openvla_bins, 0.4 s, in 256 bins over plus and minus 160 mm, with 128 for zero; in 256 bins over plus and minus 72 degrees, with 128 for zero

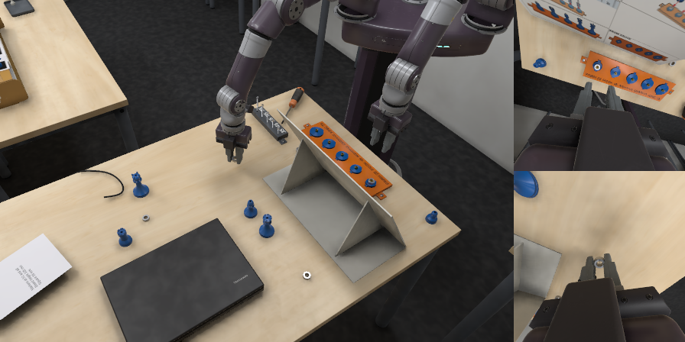R -67 -42 1214, 0 66 75, -95 -23 20, 19. L 343 -77 1089, 0 66 75, -66 -56 50, 28. Base. Camera 942, 0 -67 -75

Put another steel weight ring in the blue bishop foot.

128 128 128 128 128 128 1 128 128 128 128 128 128 76 133 145 116
